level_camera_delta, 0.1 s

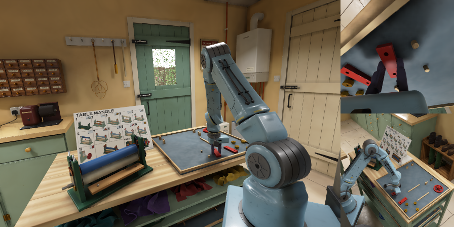R 218 407 812, 0 100 -1, -100 0 -6, 25. Base. Camera 1291, -1 21 98, 100 6 0

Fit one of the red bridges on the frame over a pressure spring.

R498475500500499500475 B500500500
